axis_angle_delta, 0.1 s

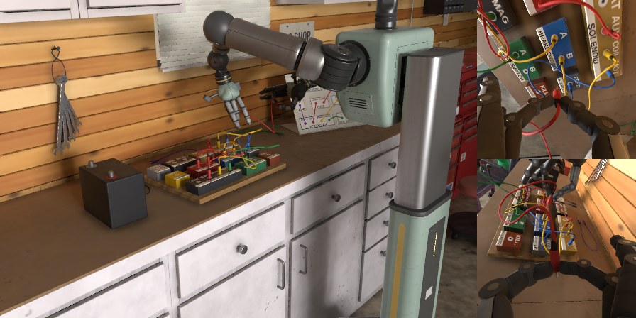R 563 -89 209, 22 87 -45, 91 -2 41, 5, tips 0 -13 128, 23 78 145, 0 10 129, -23 89 140. L 569 140 198, -11 -22 -97, 93 -38 -2, 5, tips 0 13 144, 23 -84 143, 0 -10 146, -23 -79 145. Base. Camera -686 1364 658, 67 -66 -33, -71 -71 -2

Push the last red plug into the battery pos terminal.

right position: 4.0 1.9 0.6; rotation: 0.57 -0.56 -0.60 5.4; gripper: 0.0; thumb: 0.0 0.7 -0.3; index: 0.0 0.0 0.0; middle: 0.0 -1.4 -1.0; ring: 0.0 0.1 0.0
left position: 4.7 3.6 -0.6; rotation: 0.94 -0.25 -0.24 6.3; gripper: 0.0; thumb: 0.0 -2.2 -1.1; index: 0.0 -0.5 -0.4; middle: 0.0 3.5 -2.3; ring: 0.0 -0.1 0.0
base: 0.0 0.0 0.0
